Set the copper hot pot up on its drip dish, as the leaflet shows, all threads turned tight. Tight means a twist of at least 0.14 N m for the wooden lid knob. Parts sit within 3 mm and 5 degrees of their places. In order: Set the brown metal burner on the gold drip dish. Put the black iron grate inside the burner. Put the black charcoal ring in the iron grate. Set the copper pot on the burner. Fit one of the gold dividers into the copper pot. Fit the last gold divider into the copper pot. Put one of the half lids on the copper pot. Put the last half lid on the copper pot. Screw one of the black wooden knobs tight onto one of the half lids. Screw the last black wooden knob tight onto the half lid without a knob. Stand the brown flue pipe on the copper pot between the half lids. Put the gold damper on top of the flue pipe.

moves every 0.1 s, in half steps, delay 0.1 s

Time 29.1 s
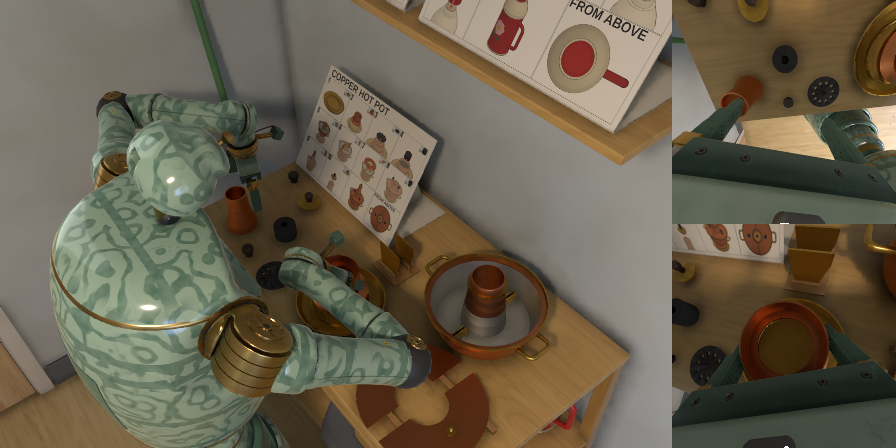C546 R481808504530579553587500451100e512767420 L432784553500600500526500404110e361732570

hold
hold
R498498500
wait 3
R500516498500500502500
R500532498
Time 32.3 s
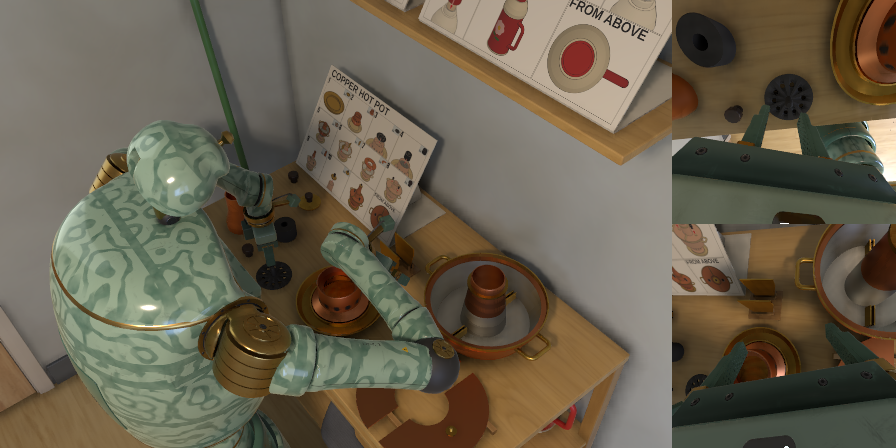C546 R508793496534585541576501435110e522755411 L439813526500600500526500404040e378754567

R598478471495520505500
R598476469495520505500
R598476469493520505500
R598476469493520505500
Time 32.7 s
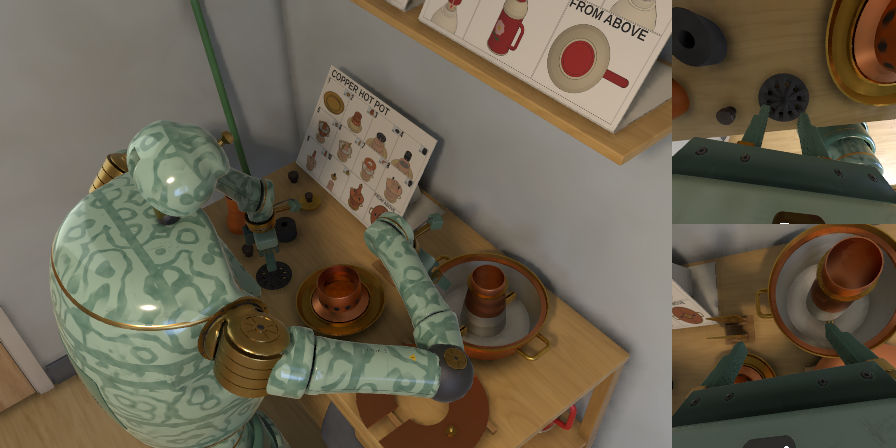C546 R530789490535588532565501424110e526748402 L439815525500600500526500404040e379756566

R598478469493520505500
R596478471495520505500
R596480469495522505500
R598486469495522505500
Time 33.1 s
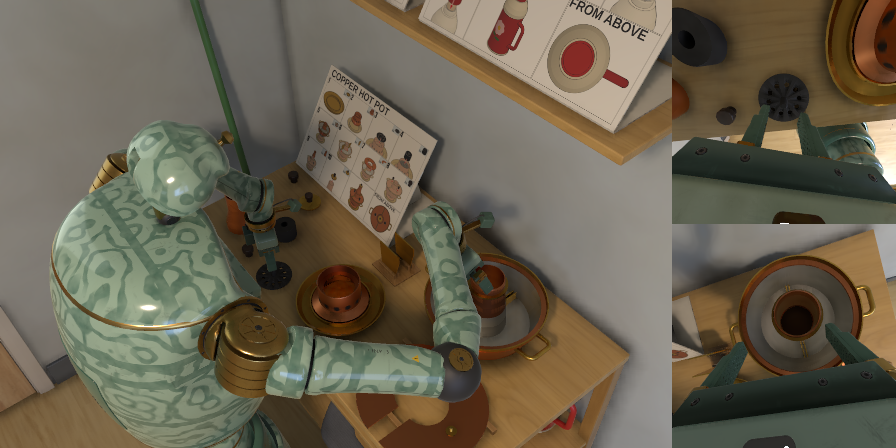C546 R552784484535591523553501415110e528742399 L439815525500600500526500404040e379756566

R598492471495520507500
R594496471495520507500
R586498472497518506500
R569498478498514504500
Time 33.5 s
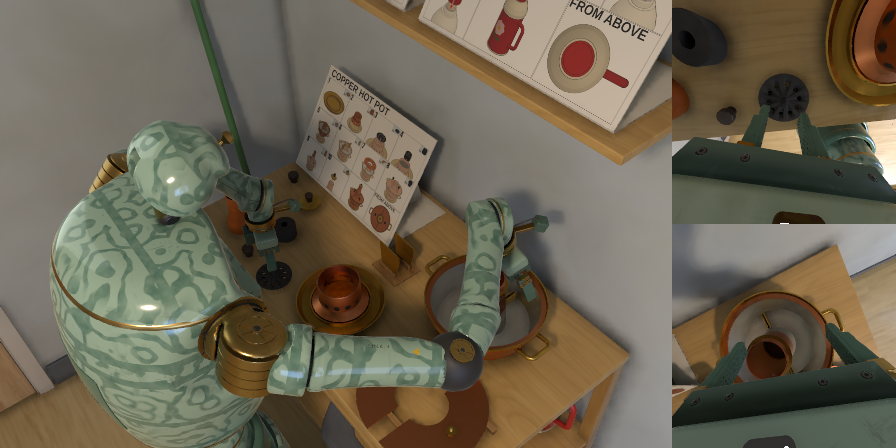C546 R573783477532594514539500408110e529738402 L439815525500600500526500404040e379756566

R546500485498510502500
R525500493498506500500
hold
hold
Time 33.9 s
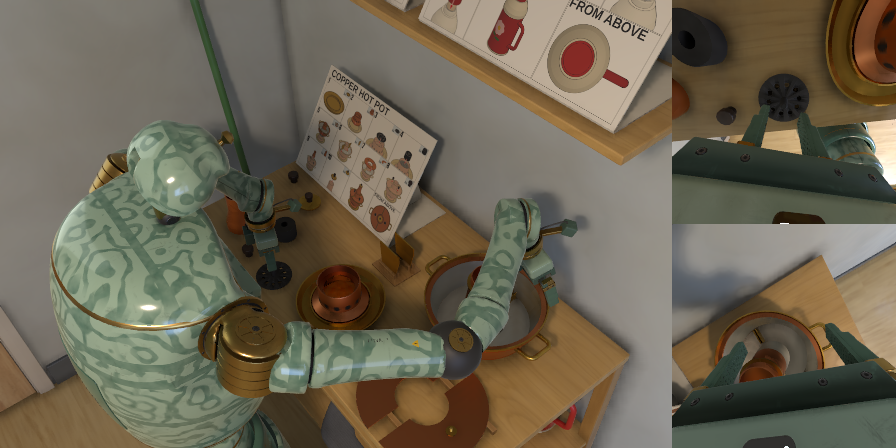C546 R582783474531594511532500405110e529737406 L439815525500600500526500404040e379756566

hold
hold
hold
L500520500
R500498500 L502538502
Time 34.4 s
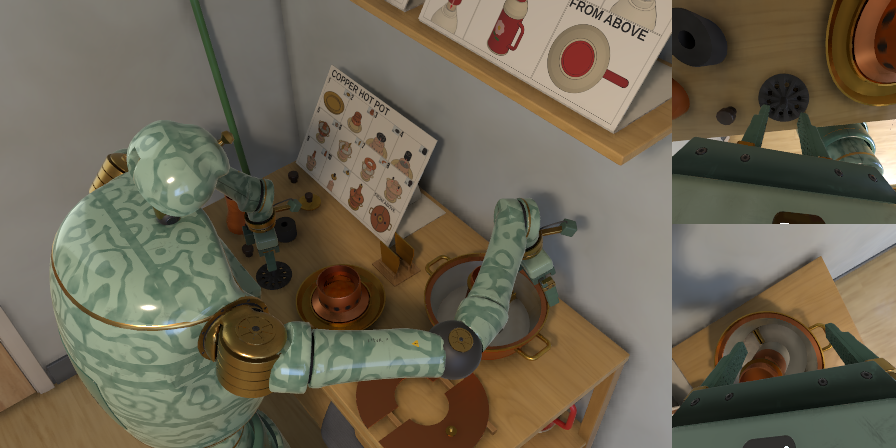C546 R582783475532594510532500405110e529737406 L439815525500600500526500404040e379756566

L502542502
L502536500
L500530500
L498522500
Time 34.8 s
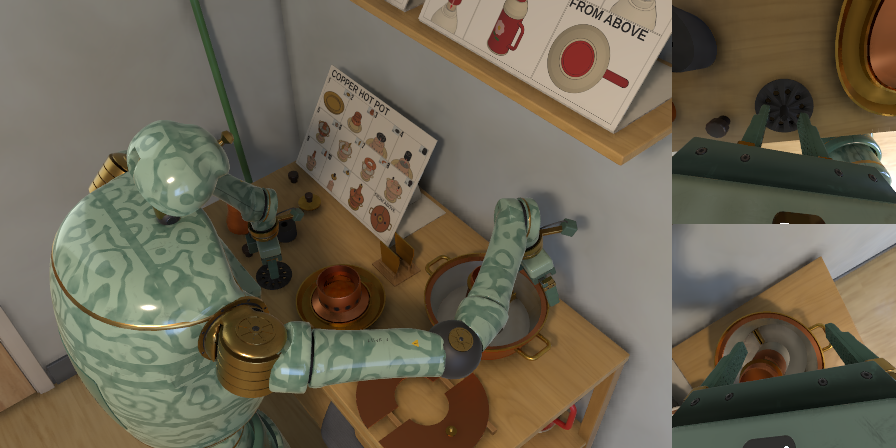C546 R583783475532594510532500405110e529737406 L440823525500600500526500404040e379760564

L498512500
hold
hold
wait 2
L500498498
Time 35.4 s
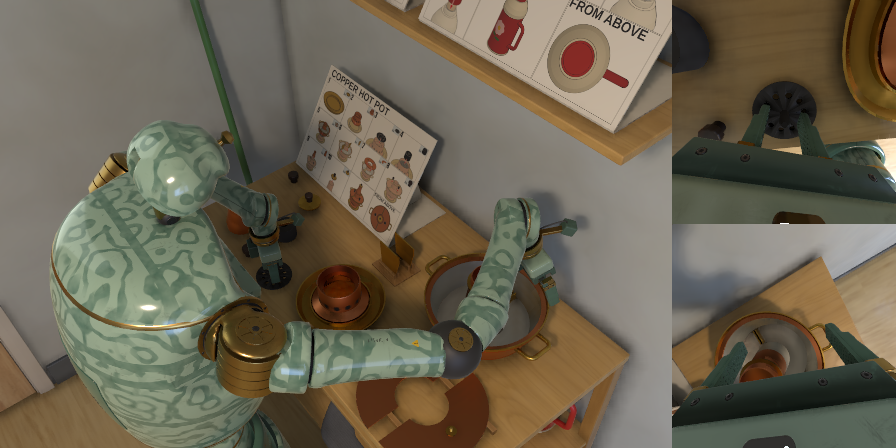C546 R582783475532594510532500405110e529737406 L439826525500600500526500404040e378761563

hold
hold
L500498500
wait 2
L498498500500500500460
hold
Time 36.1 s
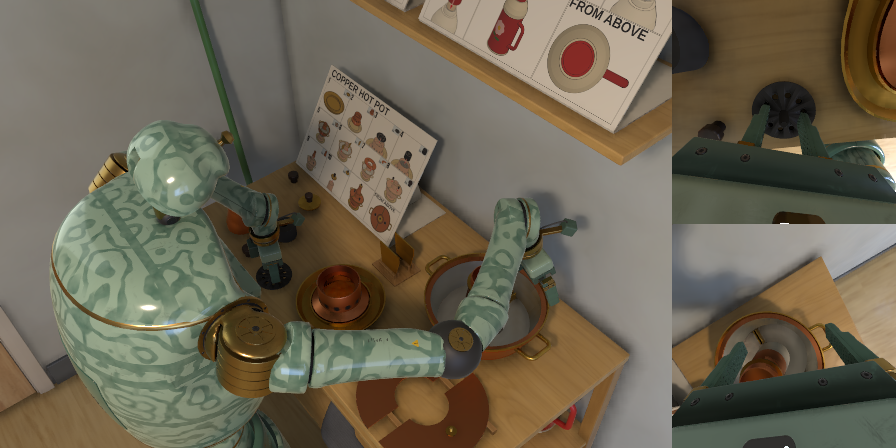C546 R582783475532594510532500405110e529737406 L440826525500600500526500404040e378761563

L500500500
hold
hold
hold
L502476498
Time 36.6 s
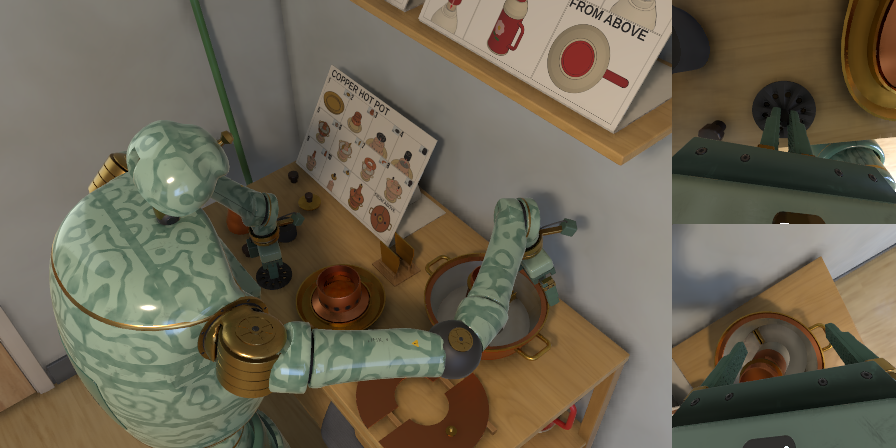C546 R582783475532594510532500405110e529737406 L439826525500600500526500404012e378761563

L507452495
L524434485
L541424475
L552422468
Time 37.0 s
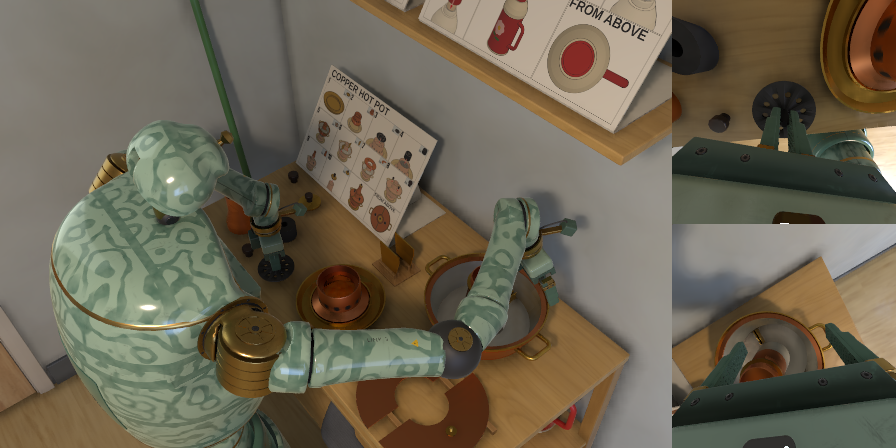C546 R582783475532594510532500405110e529737406 L443815523500600500526500404012e382758565

L559428465
L567444460
L574460456
L580476453e596496467
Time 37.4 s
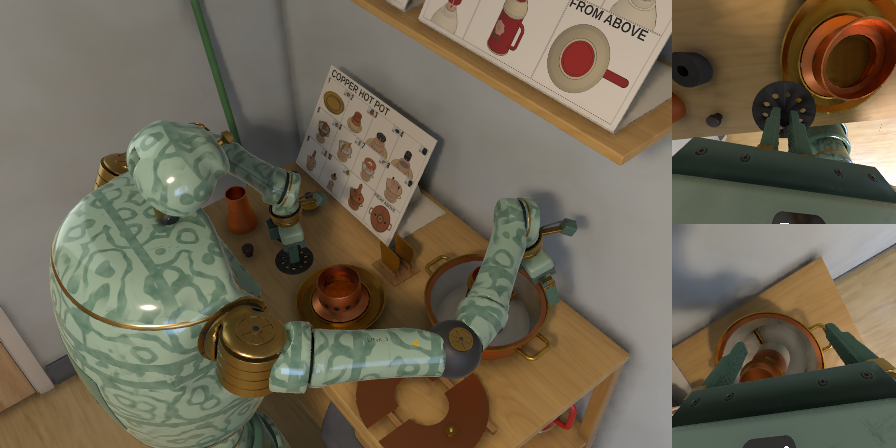C546 R582783475532594510532500405110e529737406 L457802515500600500526500404012e401753565

L582488451e589504458
L576492454e578502457
L565494461e563500459
L545496473
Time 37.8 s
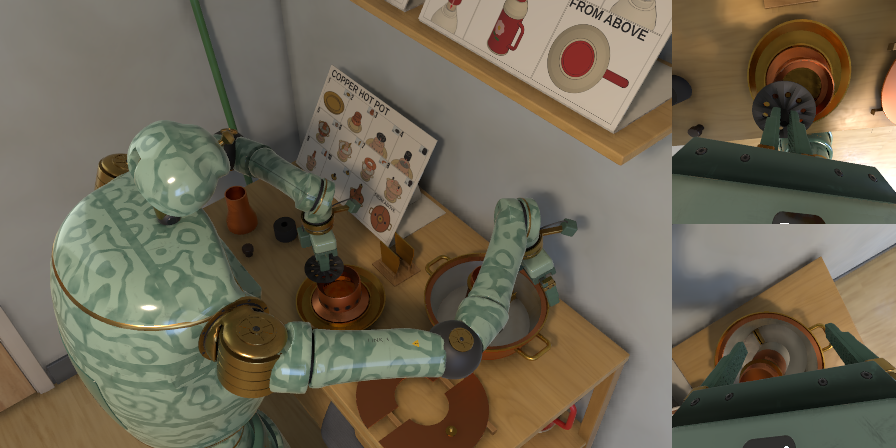C546 R583783475532594510532500405110e529737406 L474799505499600500526501404012e421752557

L528498483
L513498491
L502498498500500500500
hold
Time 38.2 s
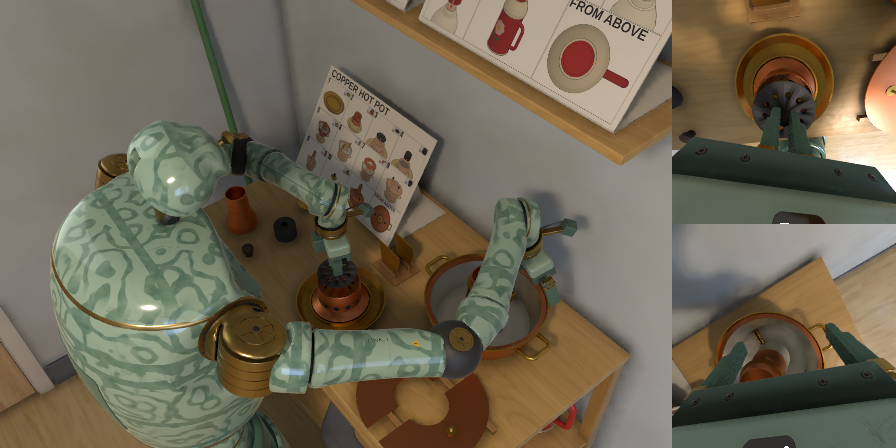C546 R583783475532594510532500405110e529737406 L480799502500600500526500404012e428752552

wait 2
L498516500500500498500
L498530498
L498530500
L500522500
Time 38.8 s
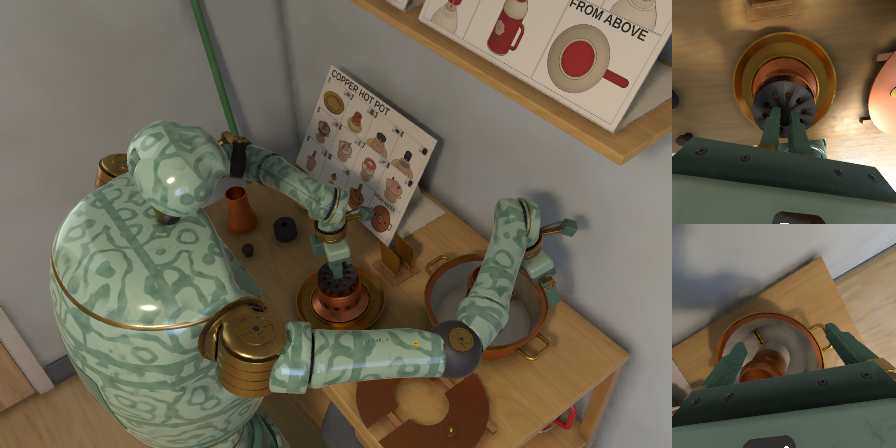C546 R582783475532594510532500405110e529737406 L480803502500600500526500404012e427755552

L500518500500500498500
L498516498
L498516500
L498516500
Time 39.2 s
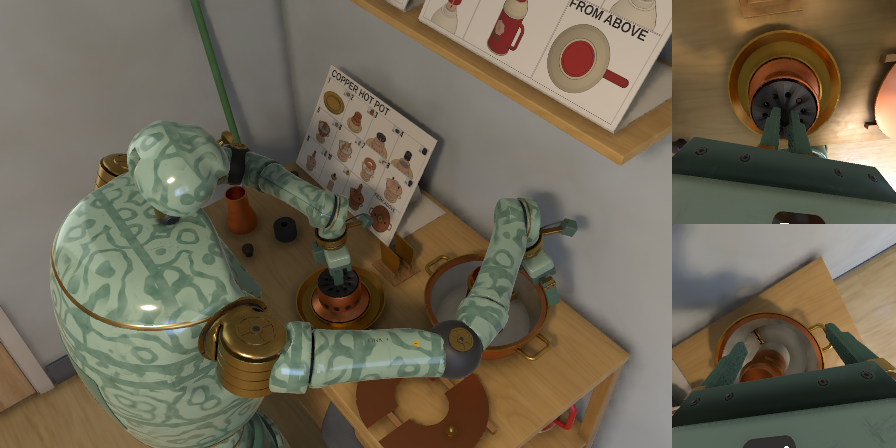C546 R583783475532594510532500405110e529737406 L480807502501600500526500404012e425758550

L500516500e493518491
L500514500
hold
hold
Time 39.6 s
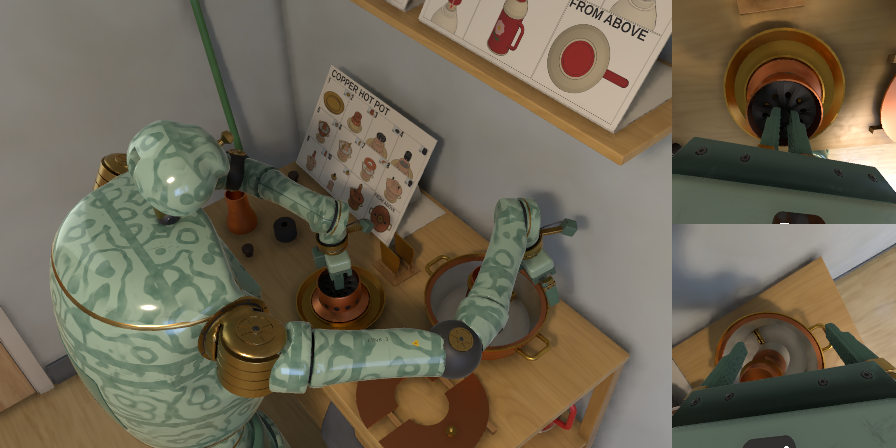C546 R583783475532594510532500405110e529737406 L480811502501600500526500404012e424761549

hold
L498502500500500500540
L498502500500500500540
L500500500500500500525
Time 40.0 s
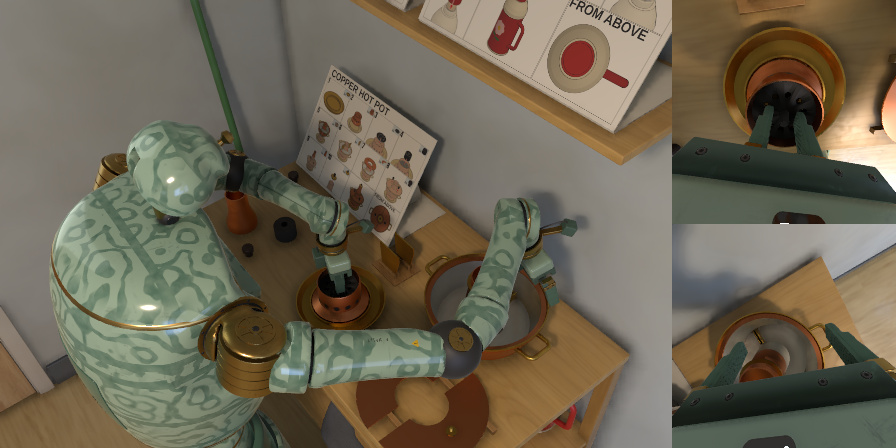C546 R582783475532594510532500405110e529737406 L480812502501600500526500404045e424761549

hold
L498484500
L496460504
L483450524
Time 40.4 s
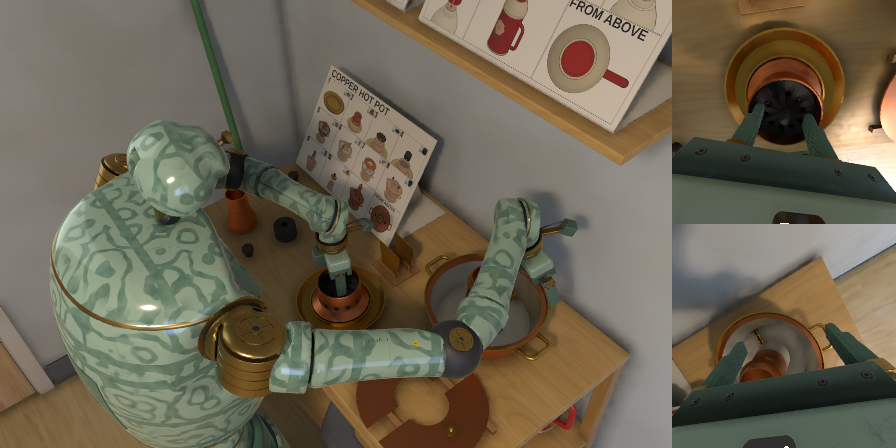C546 R582783475532594510532500405110e529737406 L480809502501600500526500404055e424761549

L465456556
L453470577
L446486586e420488547
L444502586e411500538
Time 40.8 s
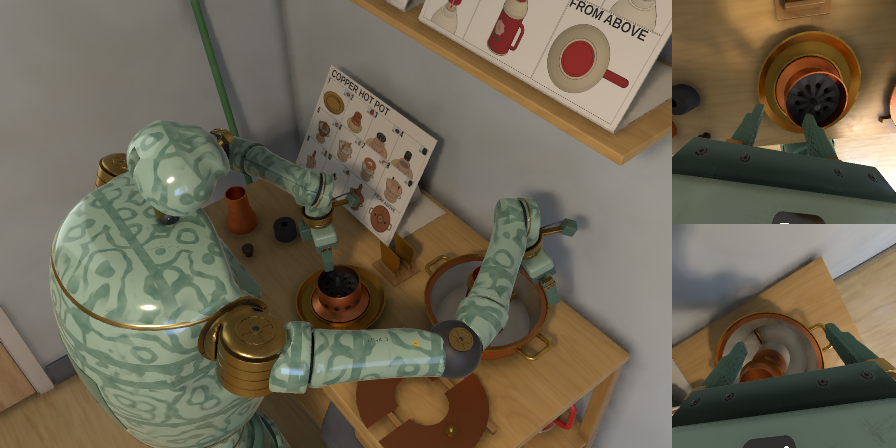C546 R582783475532594511532500405110e529737406 L472801515502600500526500404055e417753559

L444518586e410504530
L445526588e411502524
L447528589e413498518
L448526587500500502500e418494511
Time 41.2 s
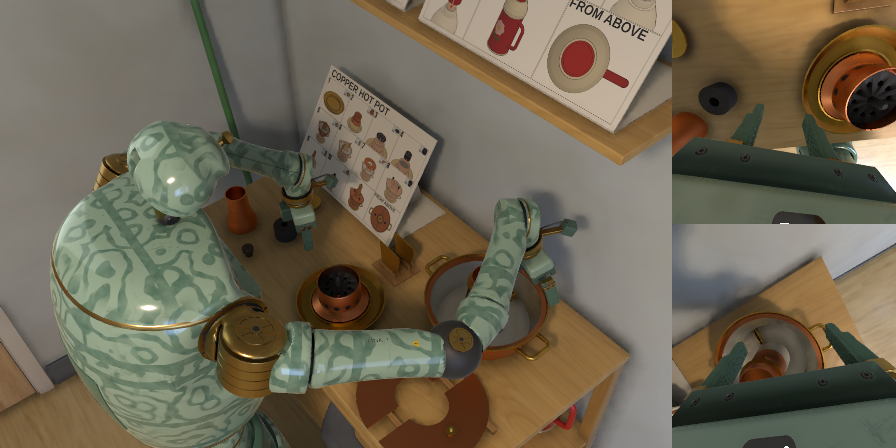C546 R582783475532594510533500405110e529737406 L460805534501600500526499404055e396754566

L446526586
L449526579
L456522569
L465516554
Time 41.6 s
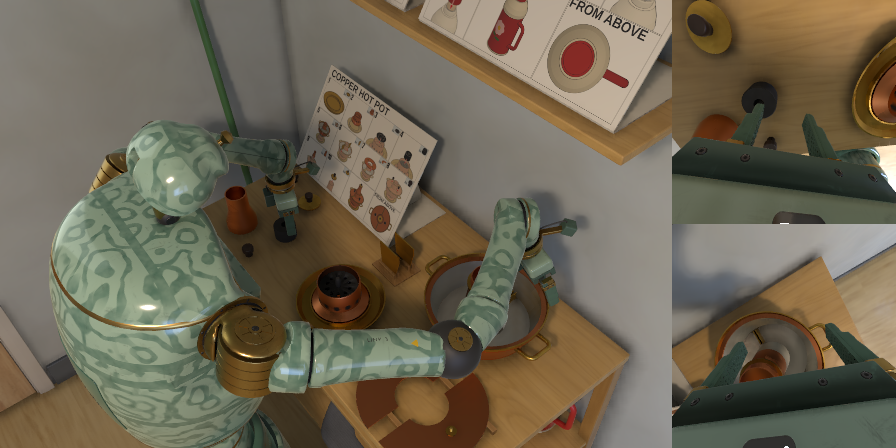C546 R582783475532594511532500405110e529737406 L449811552500600499526499403055e379752568

L478510534
L488504517
hold
L500500502
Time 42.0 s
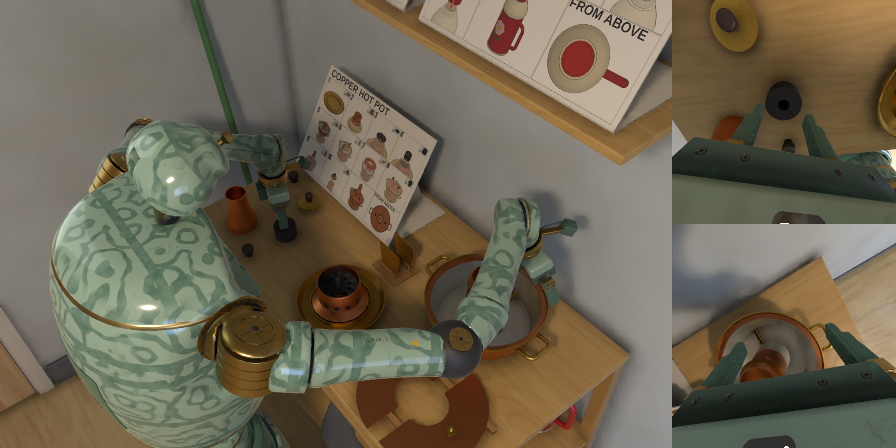C546 R582783475532594510532500405110e529737406 L444813559500600499526499404055e373750568

hold
hold
hold
L502508500502500500525
L504518500
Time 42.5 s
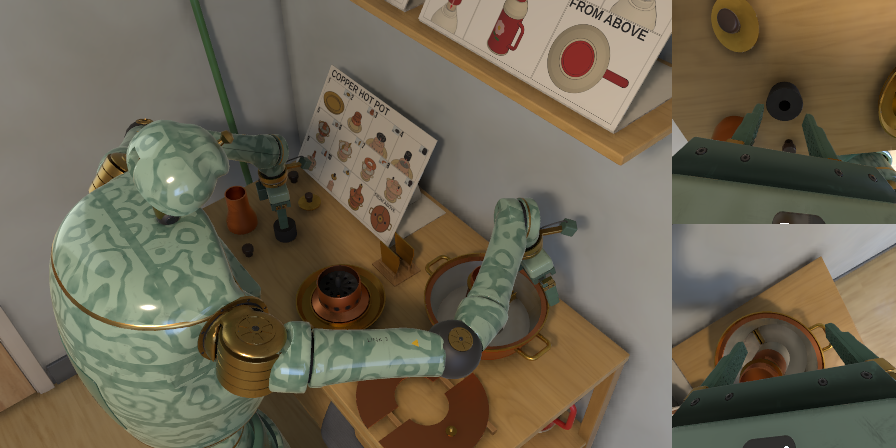C546 R582783475532594510532500405110e529737406 L445813559500600500526500404055e373750568

L504522500
L504522500
L502526500
L500530500
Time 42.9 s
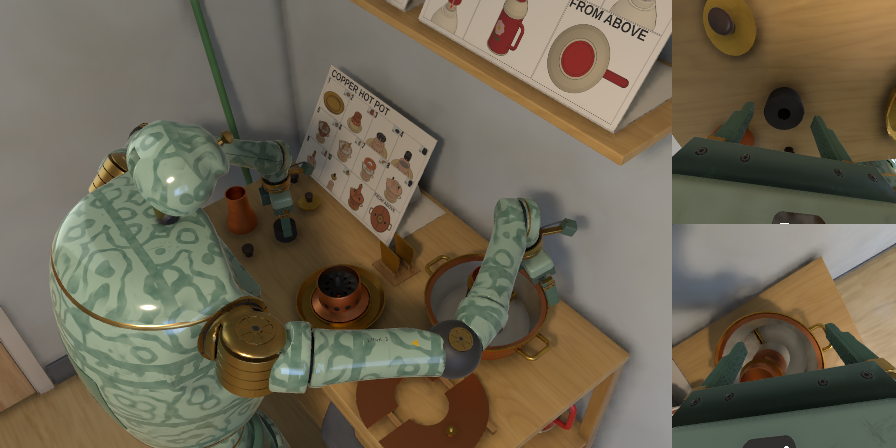C546 R582783475532594510532500405110e529737406 L446819559500600500526500404080e374752567

L498528500
L500522500502500500500
L500512498
hold
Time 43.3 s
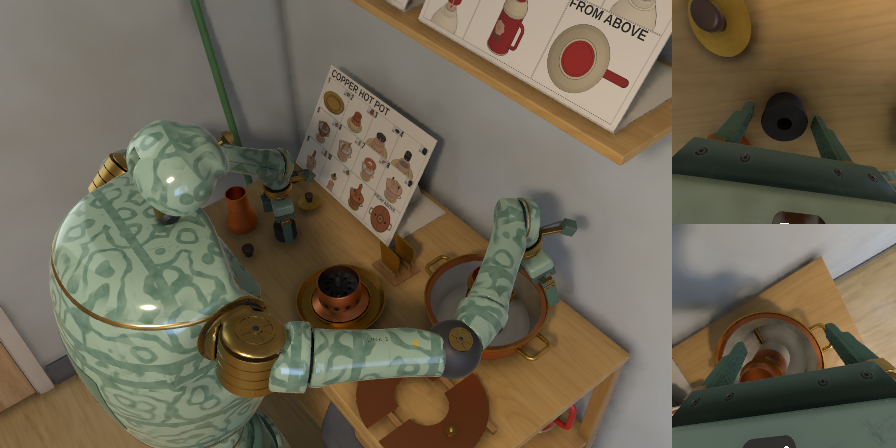C546 R582783475532594510532500405110e529737406 L446824559500600501526501404080e375755566

hold
hold
L498500500500500500469
hold
hold
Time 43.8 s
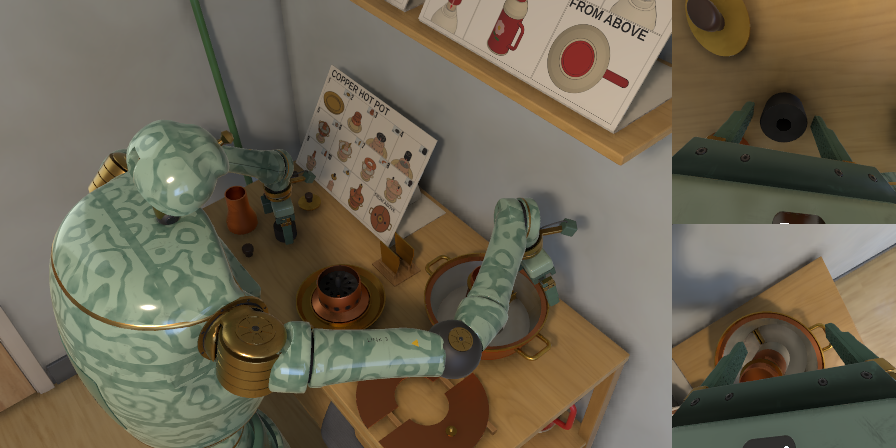C546 R582783475532594510532500405110e529737406 L446825559500600501526501404068e375755565

L500498500
hold
L500498500500500500492
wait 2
L503474494
L508450483
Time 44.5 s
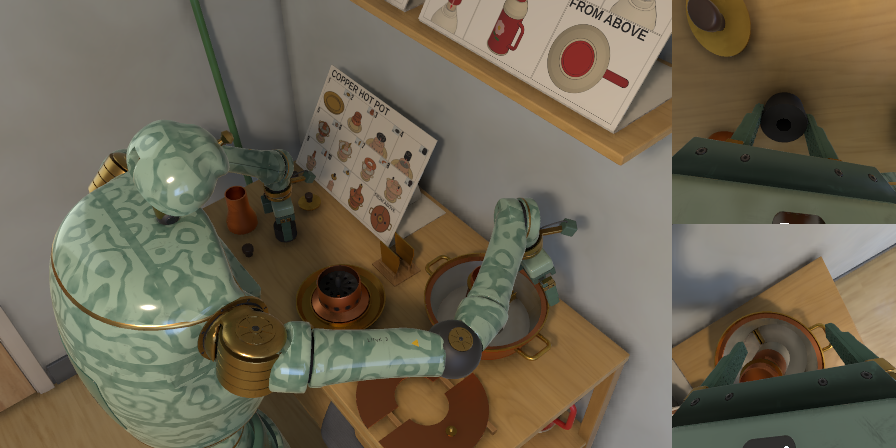C546 R582783475532594510532500405110e529737406 L446824559500600501526501404055e375755565

L523444460
L538448436
L545452423498500502500
L546454419
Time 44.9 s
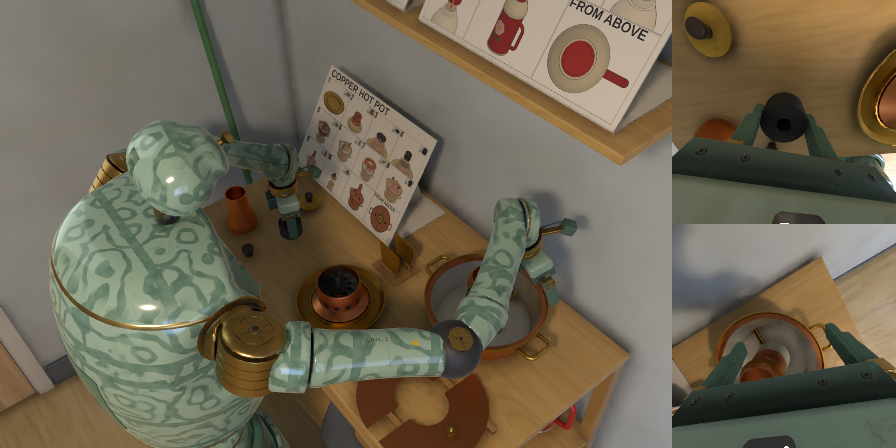C546 R582783475532594510532500405110e529737406 L452812549500600501526501404055e380753567

L545454421
L547454421
L548456419
L548458417e587490482
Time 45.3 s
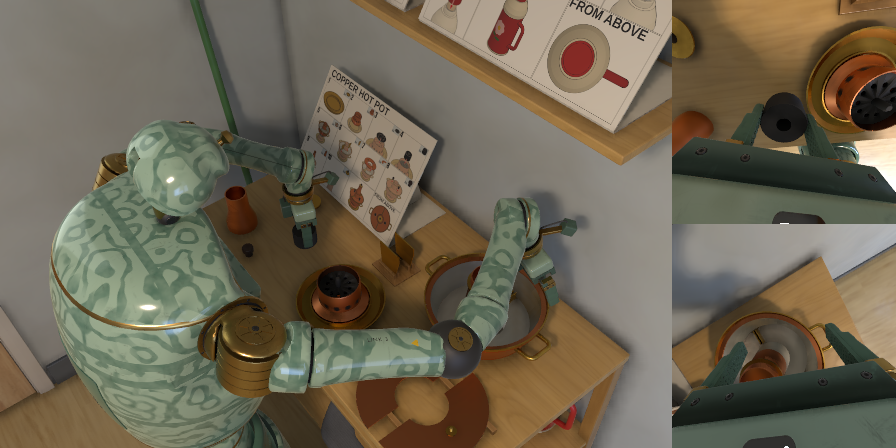C546 R582783475532594510532500405110e529737406 L462802532499600501526501404055e397752566

L548464415498500498500e586492474
L550472415e586490468
L548480419e581490461
L543488426e571494460
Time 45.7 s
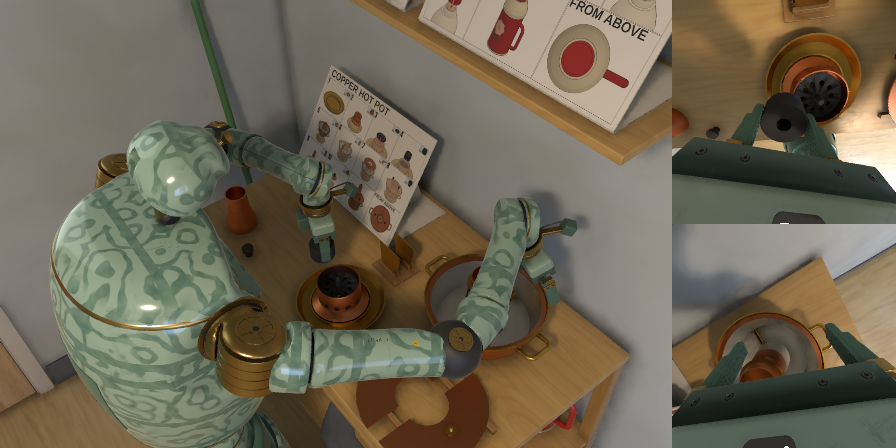C546 R582783475532594510532500405110e529737406 L473795513500600500526500404055e416750561

L533492443498500500500e552498468
L521496462
L510496483
hold
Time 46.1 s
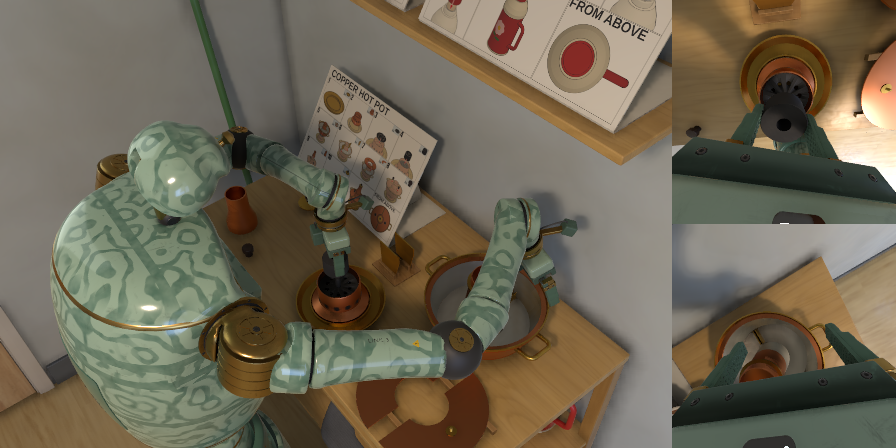C546 R583783475532594510532500405110e529737406 L480794502499600500527500404055e429749554

L498498500
hold
hold
L498518498502500498500
L498536498
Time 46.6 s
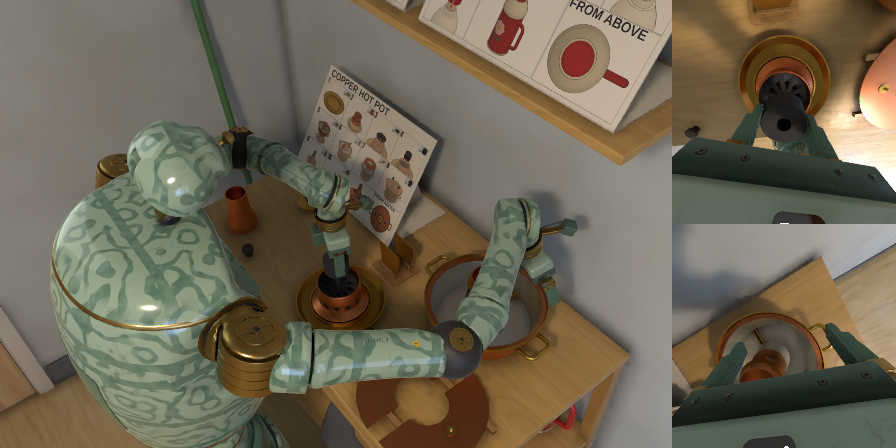C546 R583783475532594510532500405110e529737406 L480794502500600500527500404055e429749553

L498534498502500498500
L500526500
L498522498
L498520498
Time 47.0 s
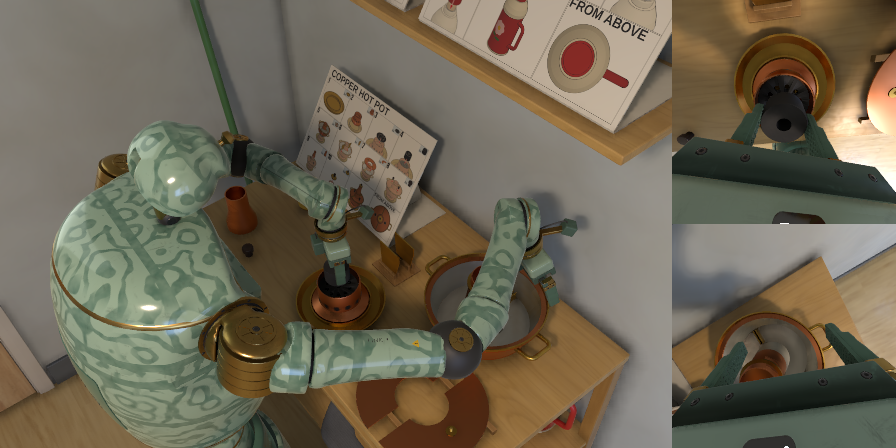C546 R582783475532594510532500405110e529737406 L480801502501600501527501404055e428754552

L498520500
L500520500
L500520500e491520491
L498518500
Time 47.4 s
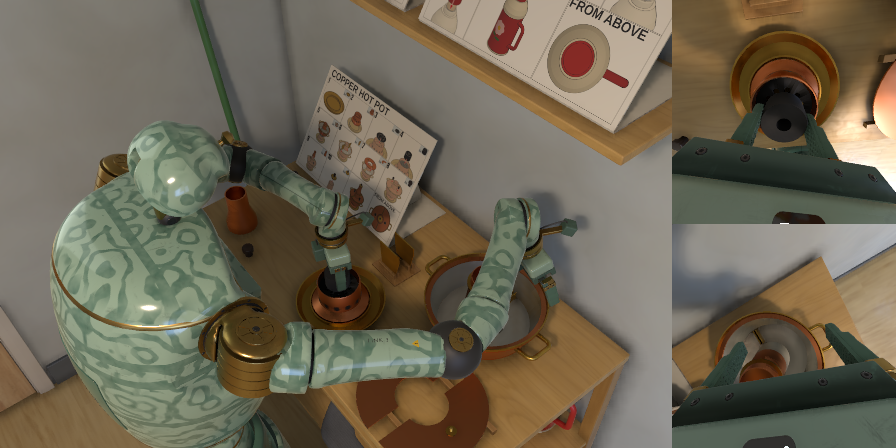C546 R582783475532594510532500405110e529737406 L480806502501600501527501404055e426757551

hold
L500502500
hold
hold
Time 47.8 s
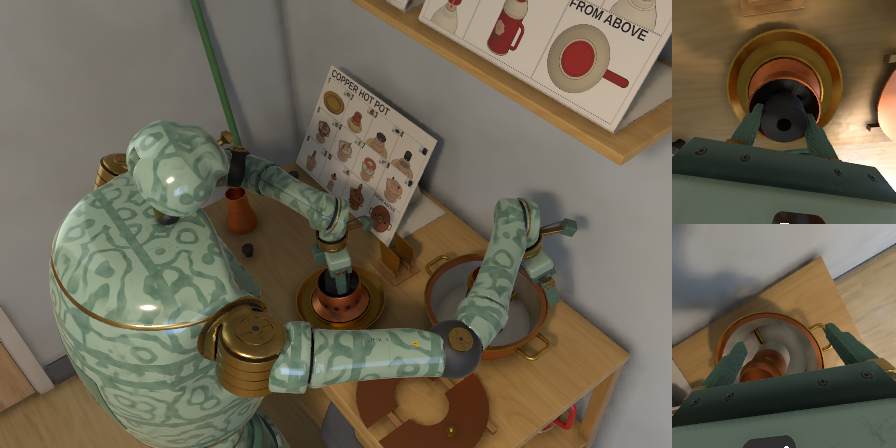C546 R582783475532594510532500405110e529737406 L480808502500600501527501404055e425759550

L500502500500500500515
hold
hold
hold
L498488498
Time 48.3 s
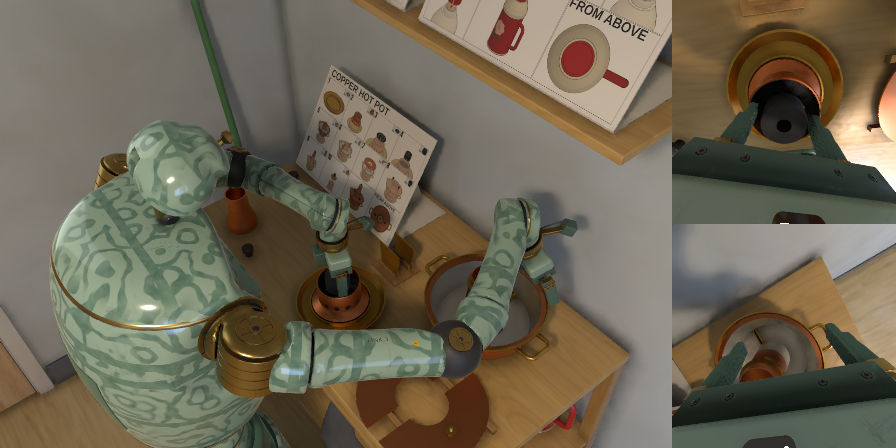C546 R582783475532594510532500405110e529737406 L480809502500600501527501404070e425759549

L498470498
L500462500
L500466500
L498478500
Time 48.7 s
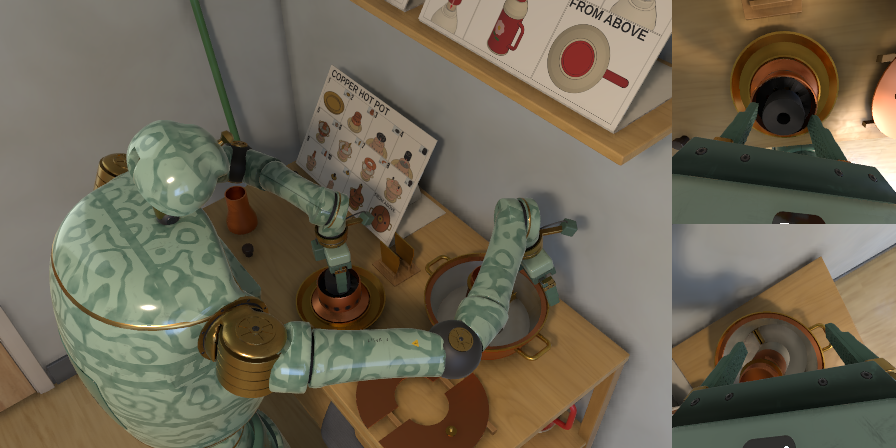C546 R582783475532594511532500405110e529737406 L480804502501600501527501404070e427756551

L498490500
hold
hold
L515490508500518500460
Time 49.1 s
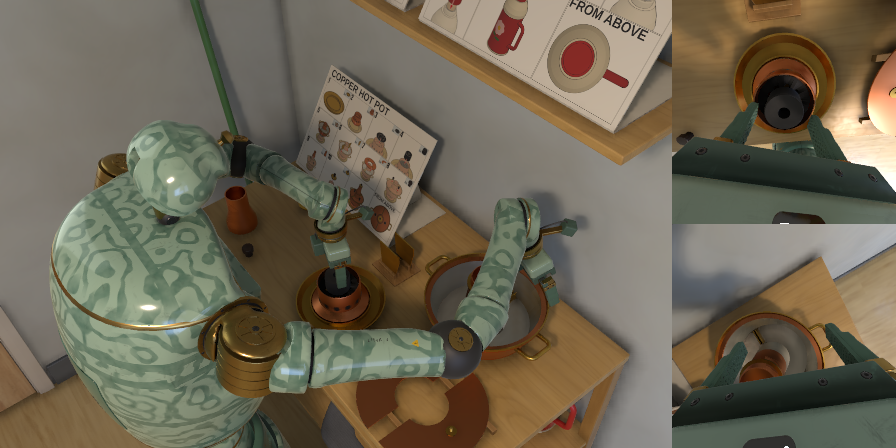C546 R582783475532594510532500405110e529737406 L480801502500600501527501404070e428753552

L532482520500540500460e509500493
L551478532500562500461e514506485
L564482540500578500500
L573490545500586500500
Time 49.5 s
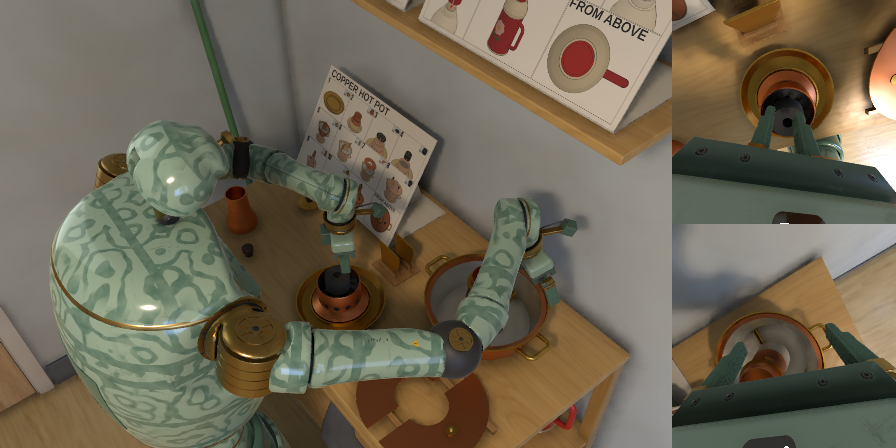C546 R582783475532594510532500405110e529737406 L487798506501600501499501400026e430754550

L577498547500586500500
L571504545500582498500
L560508539502576498500
L543508529502558498500e522508466
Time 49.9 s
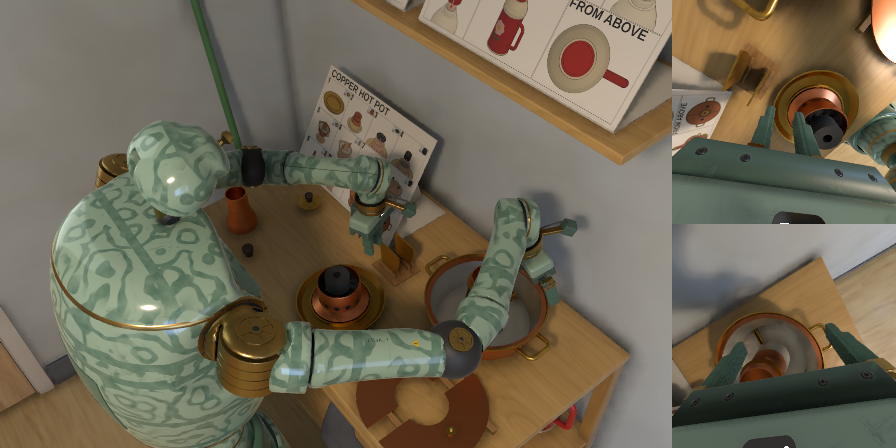C546 R583783475532594510532500405110e529737406 L503797516500600499439499421026e436755543

L528506517502538498500
L515504508502520498500
hold
L500498500
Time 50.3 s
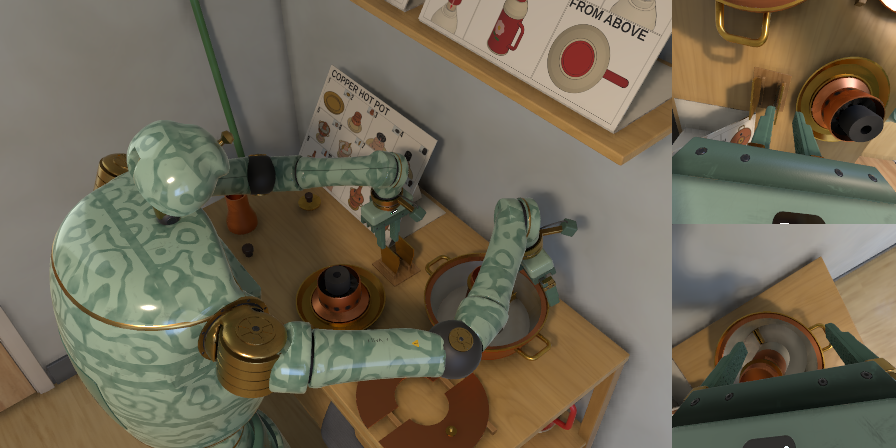C546 R583783475532594510532500405110e529737406 L510799521499600500417499444026e440755537

hold
hold
L501516506500498498500
L503532512
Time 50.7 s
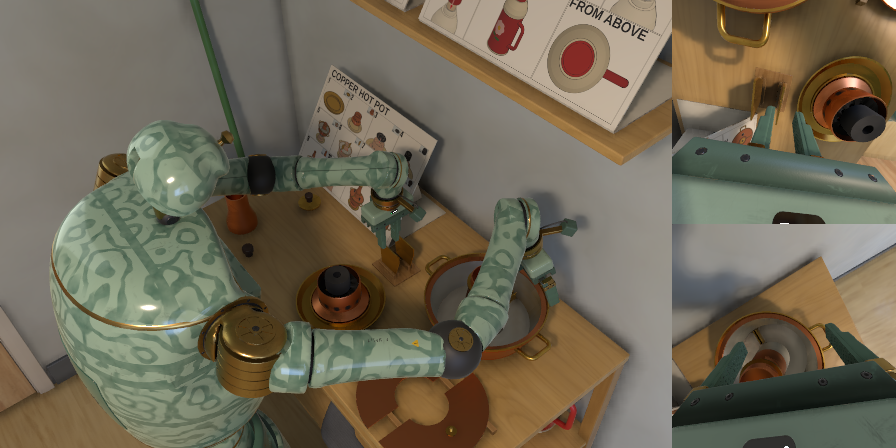C546 R582783475532594510532500405110e529737406 L510799521500600500417500444026e440755537

L501538510
L500534504
L500528500
L500520500
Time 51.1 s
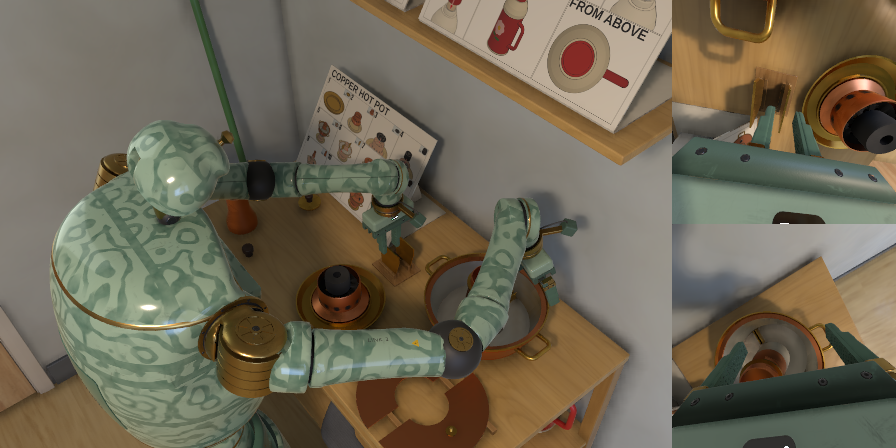C546 R583783475532594510532500405110e529737406 L510806523500600500417500444026e439759536

L498510500
hold
hold
L500500500
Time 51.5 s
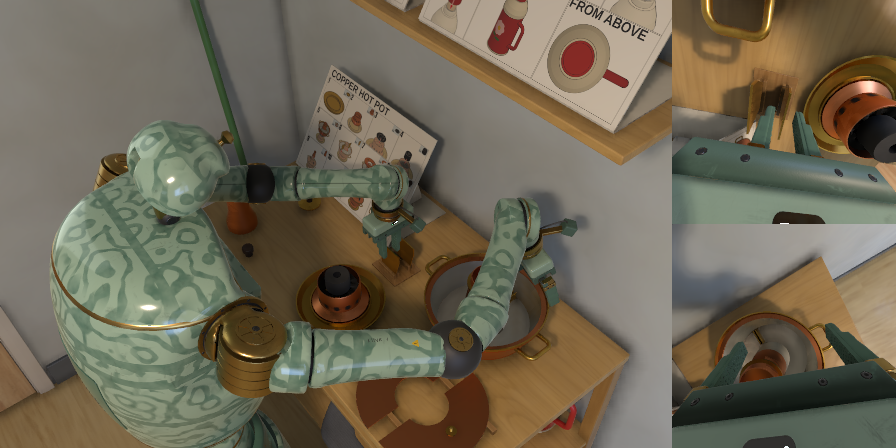C546 R582783475532594510532500405110e529737406 L510809523501600500417501444026e439760535

hold
hold
L498498500498498500474
hold
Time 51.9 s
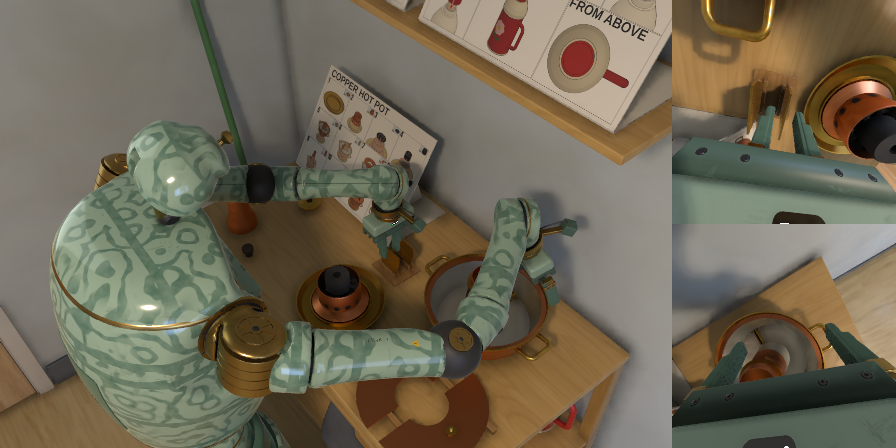C546 R583783475532594510532500405110e529737406 L510809523501600500417501444026e439760535

L498498500500500500500
hold
hold
hold
R481498508 L498472502
